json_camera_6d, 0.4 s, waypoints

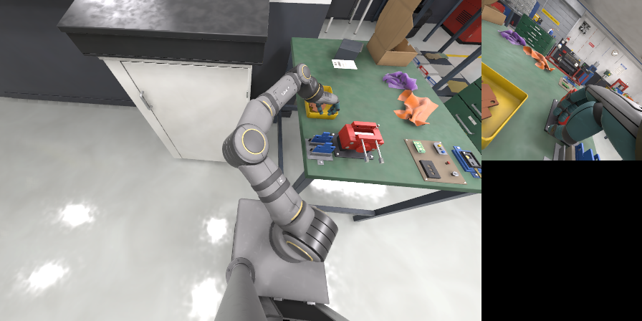R 335 -192 634, 30 39 87, 94 5 -35, 15, tips 13 26 104, 20 54 105, 5 53 105. Base. Camera 562, 0 -49 -87
{"arm": {"position": [0.335, -0.192, 0.634], "rotation": [0.178, -0.919, 0.352, 0.937, 0.049, -0.347], "gripper": 0.015, "thumb": [0.013, 0.026, 0.104], "index": [0.020, 0.054, 0.105], "middle": [0.005, 0.053, 0.105]}, "base": [0.000, 0.000, 0.000]}

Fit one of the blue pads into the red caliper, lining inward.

{"arm": {"position": [0.307, -0.116, 0.579], "rotation": [0.749, -0.662, 0.021, 0.544, 0.596, -0.590], "gripper": 0.016, "thumb": [0.013, 0.025, 0.104], "index": [0.020, 0.054, 0.105], "middle": [0.005, 0.054, 0.105]}, "base": [0.000, 0.000, 0.000]}
